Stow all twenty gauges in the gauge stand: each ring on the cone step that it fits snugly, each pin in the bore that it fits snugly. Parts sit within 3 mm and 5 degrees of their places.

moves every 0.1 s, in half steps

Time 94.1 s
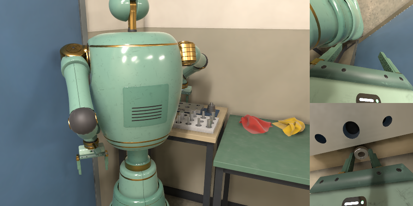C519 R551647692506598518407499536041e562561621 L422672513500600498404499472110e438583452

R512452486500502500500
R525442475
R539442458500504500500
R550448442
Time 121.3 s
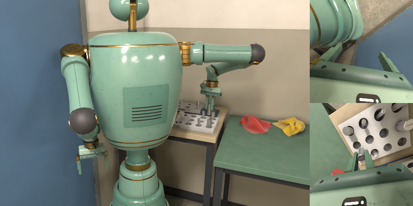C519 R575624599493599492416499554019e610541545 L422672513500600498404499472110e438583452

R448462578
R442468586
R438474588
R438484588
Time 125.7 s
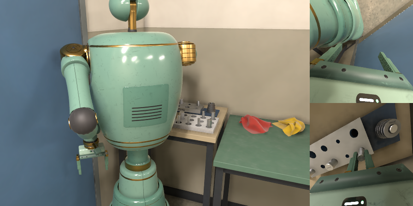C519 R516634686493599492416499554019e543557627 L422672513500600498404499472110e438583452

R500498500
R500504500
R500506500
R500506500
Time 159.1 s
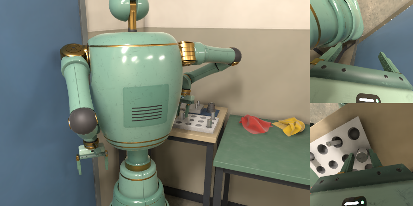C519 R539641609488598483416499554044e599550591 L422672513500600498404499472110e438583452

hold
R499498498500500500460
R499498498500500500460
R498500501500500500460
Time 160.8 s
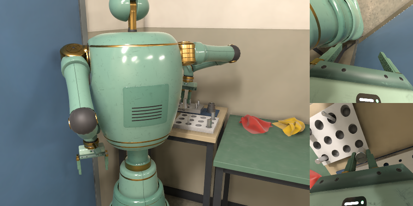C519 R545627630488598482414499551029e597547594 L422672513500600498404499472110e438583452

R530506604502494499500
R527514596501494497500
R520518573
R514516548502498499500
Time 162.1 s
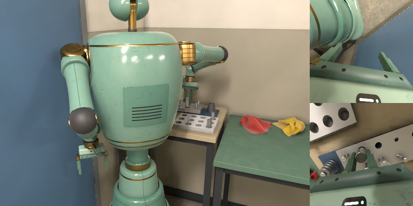C519 R552633655489598482411499546029e586550607 L422672513500600498404499472110e438583452

R497502497
R499506496
R499506498
R499504498
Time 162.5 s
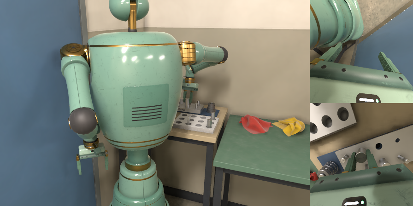C519 R552635655489598482411499546029e586550607 L422672513500600498404499472110e438583452

R499506498
R499506498
R499506498
R499508498
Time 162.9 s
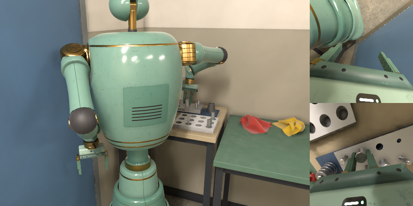C519 R552637655489598482411499546029e586551607 L422672513500600498404499472110e438583452

R499510498
R499508498500500500500
R499508498
R499508498
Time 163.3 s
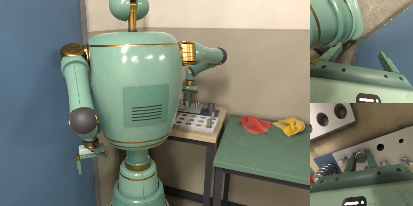C519 R552639655489598483411499546029e585552608 L422672513500600498404499472110e438583452

R499506498
hold
hold
R499498498500500500514
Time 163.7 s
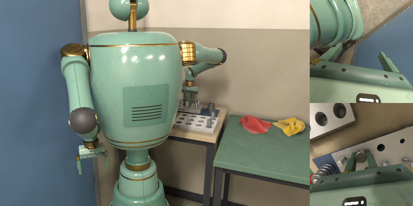C519 R552640655489598483411499546029e585553608 L422672513500600498404499472110e438583452

R499500498500500500511
hold
R500488500
R497468499
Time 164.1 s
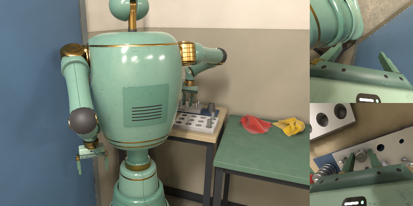C519 R552638654489598483411499546040e585552608 L422672513500600498404499472110e438583452

R499452496
R504442492
R517448480502500499500
R531462460503500497496
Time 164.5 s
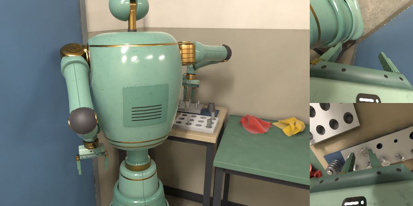C519 R554627651490598484411498546040e590548603 L422672513500600498404499472110e438583452

R545476439507500496500
R552486426507500496500
R556496419507500496500
R557504416509500495500
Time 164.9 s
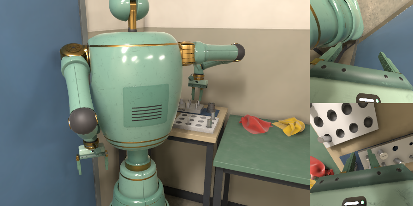C519 R566625635493599490411499546036e601545587 L422672513500600498404499472110e438583452

R561510415509500495500
R561514417507500496500e532490403
R559516416507500496500e525492401
R554518415507500496500e516492402
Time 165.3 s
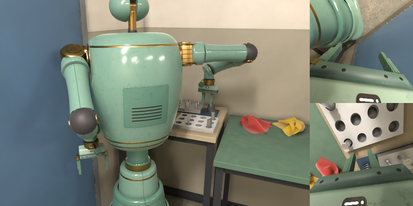C519 R579628617497600497411498546036e609542565 L422672513500600498404499472110e438584451

R544514429507500496500e509490417
R532510450
R519506473501500497500
R508504491
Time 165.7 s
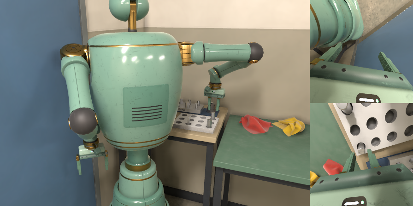C519 R585630607499600500411499546036e610540551 L422672513500600498404499472110e438583452

R502500499500500500500
hold
hold
R500508500
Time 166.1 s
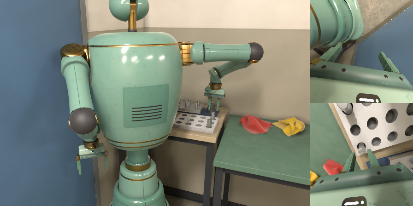C519 R585631607499600500411499546036e610540551 L422672513500600498404499472110e438583452

R502522499
R502534499
R503542501
R503536501
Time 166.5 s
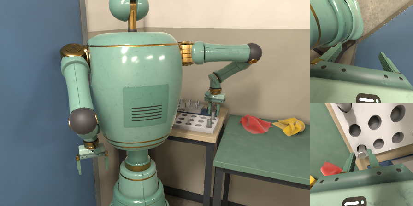C519 R585638607499600500411499546036e610541555 L422672513500600498404499472110e438583452

R502522499
R499510498
R500504500
hold
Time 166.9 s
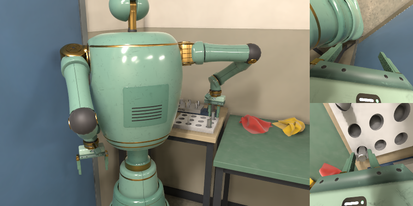C519 R585641607499600500411499546036e610542557 L422672513500600498404499472110e438583452

R500498500500500500464
hold
hold
R498500501
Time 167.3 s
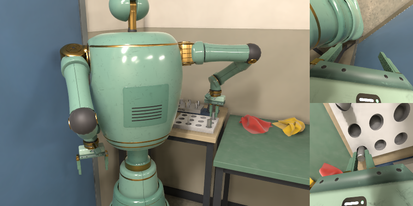C519 R585641607499600500411499546021e610542557 L422672513500600498404499472110e438583452

hold
hold
R500496500
R498482501e501500485
R498462501e501498477
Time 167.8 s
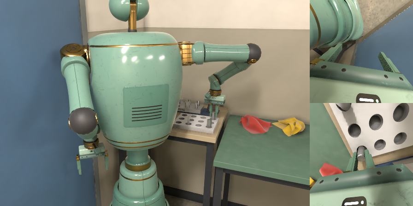C519 R585639608499600500411499546021e610542556 L422672513500600498404499472110e438583452

R496448501e501490472
R494444506e500490481
R483448520e499498503
R469454540e500504525
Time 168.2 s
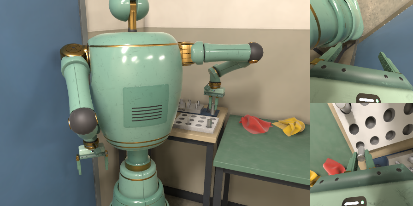C519 R583628609499600500411499546021e610540552 L422672513500600498404499472110e438583452

R452460560
R438462575
R432468581
R431476584
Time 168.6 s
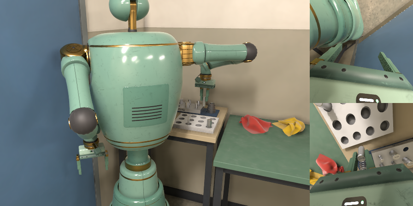C519 R571620625499600500411499546021e608542569 L422672513500600498404499472110e438583452

R427482580
R425486579
R427492579
R429500580
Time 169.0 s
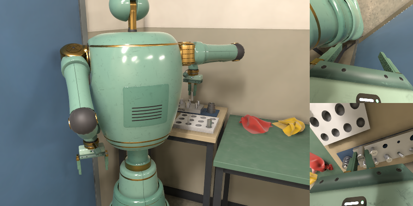C519 R555617642499600499411499546021e600544590 L422672513500600498404499472110e438583452

R432512581e440506587
R434524576
R445532564
R458540545
